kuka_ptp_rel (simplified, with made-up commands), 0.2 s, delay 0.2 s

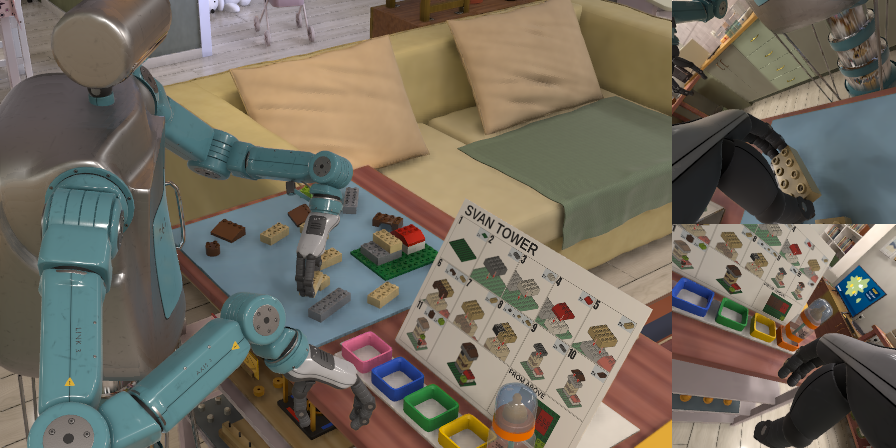R joints -3 60 -1 138 37 -77 42, 385 -321 947, 0 0 -100, 100 0 0, 57, tips 15 10 124, 21 83 125, 4 83 125. L joints 34 38 -38 100 81 -87 -70, 384 170 860, 1 0 -100, 32 95 0, 58, tips 15 -9 124, 21 -82 125, 4 -82 125. Torso joints 338. Base. Camera 308 -1316 1852, 7 86 -50, 100 -8 1

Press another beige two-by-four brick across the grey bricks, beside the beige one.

R: PTP_REL {A1 0.02, A2 0.00, A3 -0.02, A4 -0.05, A5 0.02, A6 0.02, A7 -0.03}
R: GRIP(57.4)
L: PTP_REL {A1 0.78, A2 1.08, A3 2.30, A4 -3.45, A5 -0.20, A6 1.65, A7 2.33}
L: GRIP(42.7)
